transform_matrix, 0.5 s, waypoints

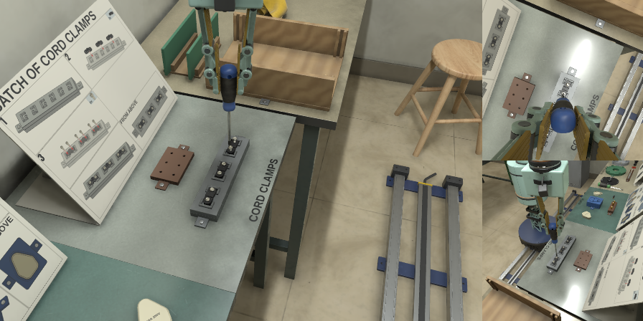R 626 -645 222, 0 0 -100, -97 -26 0, 32. Camera 394 28 726, 21 -67 -71, -96 -29 0
matrix: 0.257 -0.966 0.005 0.626 -0.966 -0.257 -0.002 -0.645 0.003 -0.004 -1.000 0.222; gripper: 0.032

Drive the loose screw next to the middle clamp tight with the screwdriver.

matrix: 0.869 -0.495 -0.002 0.622 -0.495 -0.869 -0.005 -0.647 0.001 0.005 -1.000 0.221; gripper: 0.000
